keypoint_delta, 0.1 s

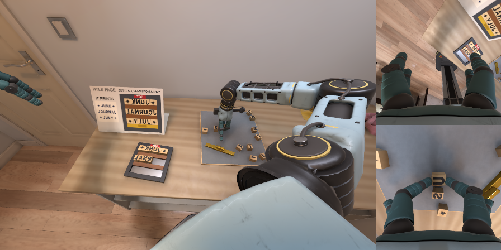R 174 556 458, 0 100 0, 4 0 -100, 21, tips 19 -18 131, 19 20 132, -19 94 114, -19 -94 114. L -438 219 235, 0 100 0, 81 0 59, 112, tips 19 66 131, 19 -66 131, -19 -66 131, -19 66 131. Base. Head -36 50. Camera 601, 0 77 64, 100 0 0

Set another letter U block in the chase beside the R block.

R476474487501500486500500515t500505499i500490497m500500500r500500500 L500500499500499501500500501 B500500500
